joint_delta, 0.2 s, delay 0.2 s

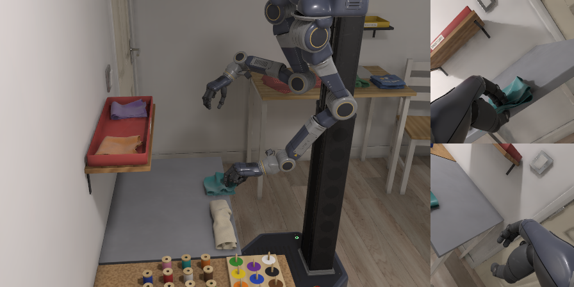R joints 45 -21 -4 114 44 -75 -72, 345 -243 203, 19 8 -98, 89 41 20, 39, tips 15 20 124, 24 74 125, 6 74 125, -10 41 66, -22 39 59. L joints 16 -27 -19 58 3 39 -11, 313 112 11, 56 -2 -83, -83 3 -56, 6, tips 16 -38 123, 23 -60 125, 6 -58 124, -10 -40 64, -21 -39 58. Torso joints 760. Base. Camera 515 1616 942, -8 -89 -44, -100 9 0

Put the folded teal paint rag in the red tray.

R500500500500500500500501t500500500i500500500m500500500r500500500l500500500 L497497504507499496501494t501489495i499506497m499506497r500500496l501499497 B500500500
